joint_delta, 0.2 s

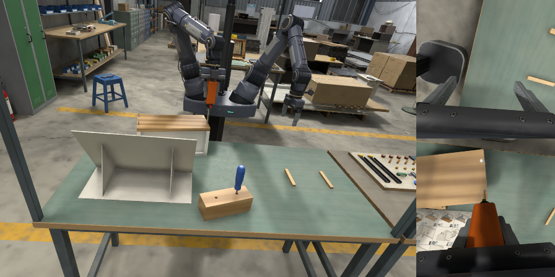R joints -3 24 28 97 -37 65 33, 471 -96 313, 21 3 -98, -18 98 -1, 42. L joints -1 18 -18 108 -18 51 -84, 407 329 202, 0 0 -100, 98 19 0, 104. Torso joints 590. Base. Camera 1527 -183 682, -87 8 -49, 3 99 11

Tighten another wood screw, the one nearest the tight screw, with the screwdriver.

R506508495512499479508490 L500500500498500502500500 T499
